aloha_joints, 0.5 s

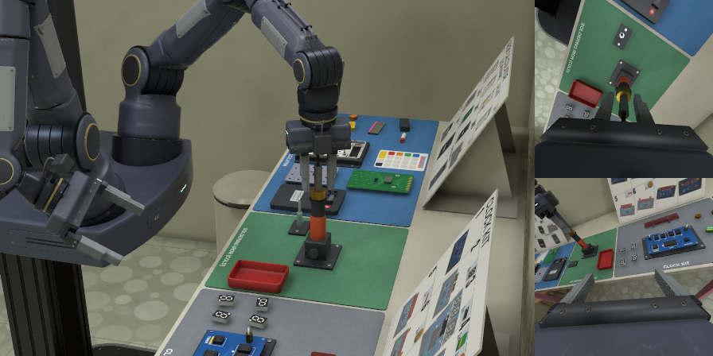R joints 84 -5 -4 144 65 64 41, 250 -353 959, 82 22 -53, 9 -96 -27, 110. L joints -29 57 13 63 -28 75 -17, 514 -89 958, 0 0 -100, 90 44 0, 35. Torso joints 493. Base. Camera 881 -1523 1675, -28 86 -43, 95 30 -2
[-0.503, 1.001, 0.223, 1.097, -0.483, 1.313, -0.289, 0.32, 1.464, -0.082, -0.066, 2.509, 1.140, 1.116, 0.721, 1.00, 0.493, 0.000, 0.000, 0.000]

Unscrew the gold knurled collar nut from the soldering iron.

[-0.400, 1.027, 0.427, 1.114, -0.655, 1.345, -1.329, 0.32, 1.464, -0.082, -0.067, 2.509, 1.140, 1.116, 0.721, 1.00, 0.493, 0.000, 0.000, 0.000]
